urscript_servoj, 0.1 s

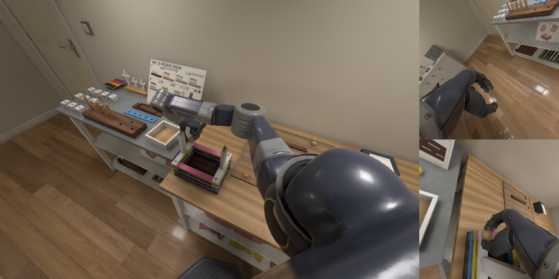R joints 25 79 -84 56 55 -109 115, 575 -262 124, -13 13 -98, 0 -99 -13, 23, tips 16 28 124, 24 65 125, 6 69 126, -10 42 56, -22 41 51. L joints 87 56 -49 118 58 -102 12, 386 410 251, 0 0 -100, -99 -17 0, 32, tips 15 -23 124, 23 -70 125, 7 -70 125, -10 -40 66, -22 -39 59. Torso joints 608. Base. Head -34 46. Camera 101 -45 650, 57 -39 -72, -56 -83 0
servoj([0.4289, 1.3755, -1.4659, 0.9849, 0.9565, -1.9030, 2.0077]) # right
rq_move(193) # right
set_thumb([0.016, 0.028, 0.124]) # right
set_index([0.024, 0.065, 0.125]) # right
set_middle([0.006, 0.069, 0.126]) # right
set_ring([-0.010, 0.042, 0.056]) # right
set_little([-0.022, 0.041, 0.051]) # right
servoj([1.5206, 0.9806, -0.8525, 2.0570, 1.0150, -1.7799, 0.2166]) # left
rq_move(171) # left
set_thumb([0.015, -0.023, 0.124]) # left
set_index([0.023, -0.070, 0.125]) # left
set_middle([0.007, -0.070, 0.125]) # left
set_ring([-0.010, -0.040, 0.066]) # left
set_little([-0.022, -0.039, 0.059]) # left
set_torso([0.608])
set_base([0.000, 0.000, 0.0000])
set_head([-0.6002, 0.8044])

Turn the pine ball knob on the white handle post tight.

servoj([0.5095, 1.3881, -1.5268, 1.1426, 0.9354, -1.8040, 1.8211]) # right
rq_move(180) # right
set_thumb([0.016, 0.026, 0.124]) # right
set_index([0.024, 0.067, 0.125]) # right
set_middle([0.006, 0.070, 0.126]) # right
set_ring([-0.010, 0.042, 0.057]) # right
set_little([-0.021, 0.041, 0.051]) # right
servoj([1.5214, 0.9797, -0.8528, 2.0587, 1.0147, -1.7801, 0.2168]) # left
rq_move(169) # left
set_middle([0.006, -0.071, 0.125]) # left
set_little([-0.021, -0.039, 0.058]) # left
set_base([0.000, 0.000, 0.0002])
